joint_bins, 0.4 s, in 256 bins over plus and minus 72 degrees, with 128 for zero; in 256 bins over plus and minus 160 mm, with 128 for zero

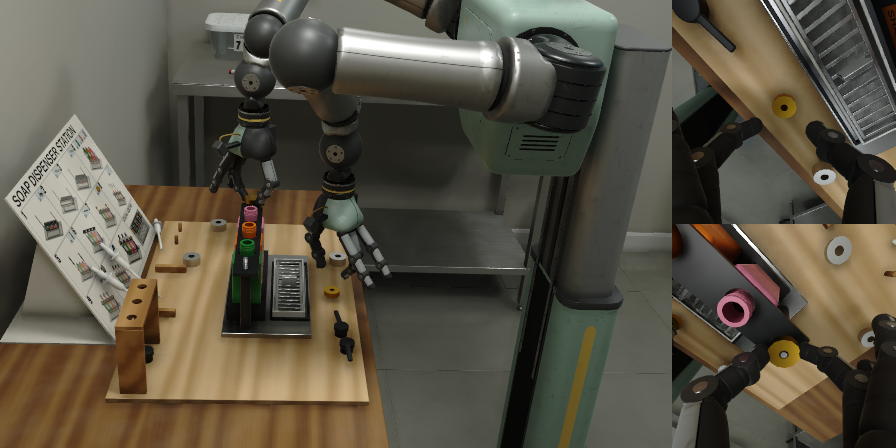R joints 112 24 -124 107 -60 11 -149, 505 -123 158, 1 0 -100, 76 -65 1, 22, tips 0 -21 144, 23 82 144, 0 19 146, -23 77 145. L joints 97 5 -118 118 -62 -6 -21, 348 2 76, 0 0 -100, 76 -65 0, 39, tips 0 29 145, 23 -98 133, 0 -27 147, -23 -103 129. Torso joints 836. Base. Camera 455 1258 764, -8 -90 -43, -100 6 6

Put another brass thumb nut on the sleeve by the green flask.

128 128 128 128 128 128 128 15 128 128 128 128 128 128 128 128 128 128 128 128 123 126 123 123 132 124 125 79 128 128 128 128 128 128 128 128 128 128 128 128 129 128 128 128
